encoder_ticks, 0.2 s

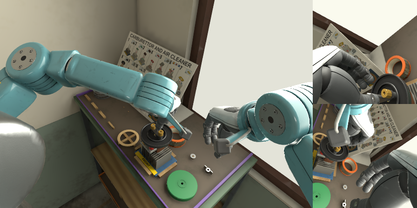R joints 140 64 -92 109 111 -76 9, 477 -239 265, 0 0 -100, 75 66 0, 22, tips 15 28 125, 24 65 125, 7 66 126. L joints 133 -10 -94 75 79 -99 80, 524 -77 209, 4 25 -97, -100 -5 -5, 20, tips 15 -29 124, 24 -64 125, 6 -64 125. Torso joints 197. Base. Camera 160 -263 620, 67 38 -64, 52 -85 4
3647,2772,996,3292,3311,1179,2155,22,15,28,125,24,65,125,7,66,126,3557,1932,982,2899,2949,924,2954,20,15,-29,124,24,-64,125,6,-64,125,197,0,0,2048

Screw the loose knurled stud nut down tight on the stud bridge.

3646,2771,995,3291,3311,1178,2155,23,15,28,125,24,65,125,7,66,126,3549,1932,977,2907,2943,929,2961,20,15,-29,124,24,-64,125,6,-64,125,197,0,0,2048
